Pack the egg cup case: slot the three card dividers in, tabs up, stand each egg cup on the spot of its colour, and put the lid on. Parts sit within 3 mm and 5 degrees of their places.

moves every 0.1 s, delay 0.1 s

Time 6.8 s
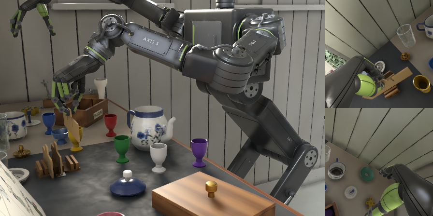C514 R393515564500600500406500466096t515488623i521606624m504606625r487607622l472604602e454477639 L443556473494600496591507541000t515460624i523446625m507447625r490458556l478458551e538531461

L494493551500511501500
L495494550500511500500
L495495549501512500500
L495497550501512500500
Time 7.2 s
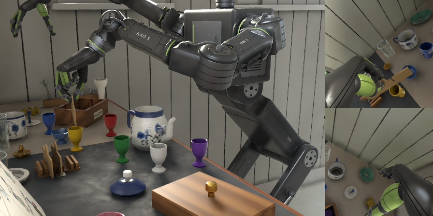C514 R393515564500600500406500466096t515488623i521606624m504606625r487607622l472604602e454477639 L439553495493600497596508526000t515460624i523446625m507447625r490457555l478458551e530530466

L495498550501512501500
L494498550500512501500
L494499550500512500500
L495499550500512500500e480496522
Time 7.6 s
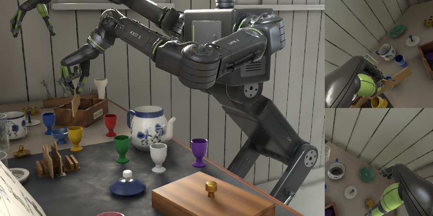C514 R393515564500600500406500466096t515488623i521606624m504606625r487607622l472604602e454477639 L436553517492600499599508508000t515460624i523446625m507447625r490457555l478458551e521531473

L495499549501511501500
L495499549501511501500
L495500550500512501500
L495501550500512501500
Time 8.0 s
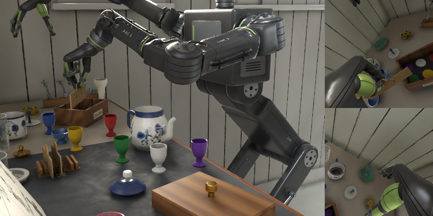C514 R393515564500600500406501466096t515488623i521606624m504606625r487607622l472604602e454477639 L432553539492600501599508491000t515460624i523446625m507447625r490457555l478458551e512530484

L495501549500511501500e484490527
L495501547501509500500e485477524
L495502543501506500500e487473523
Re501497499 L497509530e491481518
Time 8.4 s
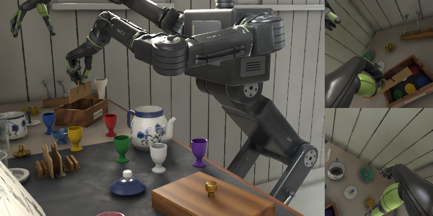C514 R393515564500600500406500466096t515488623i521606624m504606625r487607622l472604602e454477639 L429554560492600502596508474000t515460624i523446625m507447625r490457555l478458551e505525496

L500513516e495490511
L501509505e499497503
hold
hold
